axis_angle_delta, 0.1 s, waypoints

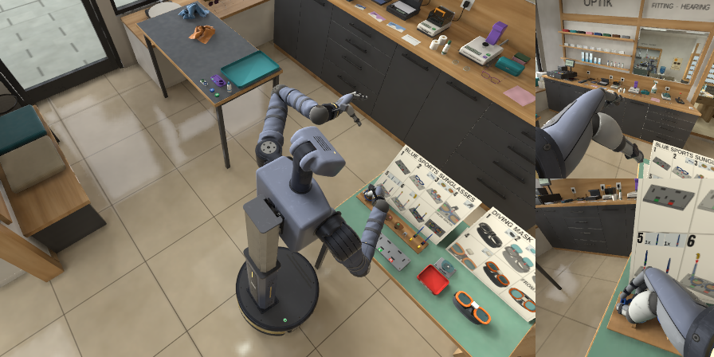R 558 10 884, -5 64 -76, 100 7 0, 1, tips 15 35 124, 16 57 125, 6 44 69, -10 40 61, -21 40 55. L 478 150 1403, 69 -44 -57, -70 -62 -36, 96, tips 15 12 123, 21 -106 124, 4 -106 125, -13 -107 122, -28 -104 102. Base. Camera -400 -448 2372, 32 46 -83, 83 -56 1

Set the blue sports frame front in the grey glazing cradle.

right gripper: 0.0; thumb: 0.2 2.0 -0.7; index: 0.3 -1.9 -0.8; middle: 0.0 0.0 -0.1; ring: 0.0 0.0 -0.2; little: 0.0 0.0 -0.2
left position: 0.0 0.0 0.0
